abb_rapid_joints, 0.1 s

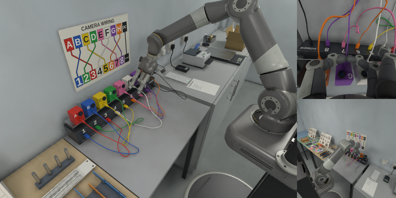R joints 16 39 35 91 -33 49 -98, 702 137 992, 21 17 -96, -32 94 10, 0, tips 0 -13 158, 30 95 176, 0 8 160, -30 102 174. Torso joints 772. Base. Camera 1 726 1558, 59 -54 -60, -67 -75 1
MoveAbsJ [15.8,39.3,34.8,91.1,-33.3,49.5,-97.8], vmax, fine, tool0;
g_MoveTo 0.0;
Set_thumb [0.0,-12.5,158.3];
Set_index [30.3,95.2,175.6];
Set_middle [0.0,8.2,159.8];
Set_ring [-30.3,102.5,173.7];
Set_torso [772.3];
Set_base [0.0,0.0,0.0];

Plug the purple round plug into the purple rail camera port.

MoveAbsJ [15.2,38.6,34.2,91.5,-33.5,48.2,-95.8], vmax, fine, tool0;
Set_thumb [0.0,-7.5,153.3];
Set_index [30.3,107.2,169.6];
Set_middle [0.0,-1.9,151.8];
Set_ring [-30.3,116.5,164.7];
Set_base [0.3,0.0,0.0];
